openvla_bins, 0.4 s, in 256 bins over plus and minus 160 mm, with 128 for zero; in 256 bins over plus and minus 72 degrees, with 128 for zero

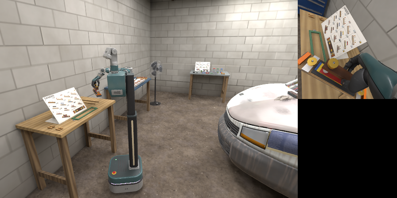R -658 -150 1994, 1 95 32, -89 15 -43, 22, tips 15 27 124, 24 64 126, 6 64 125, -10 43 56, -22 42 51. Base. Camera 768, 0 -94 -33

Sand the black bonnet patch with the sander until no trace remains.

128 128 128 128 128 128 19 128 128 128 128 128 128 128 128 128 128 128 128 128 128 128 123 123 128
